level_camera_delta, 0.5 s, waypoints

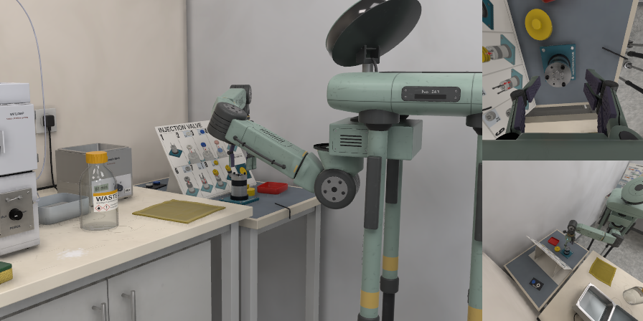R 0 342 1974, 1 100 0, 76 -1 -65, 78. Base. Camera 477, 0 16 99, 100 0 0

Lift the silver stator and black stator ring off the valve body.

R492552505501491501500
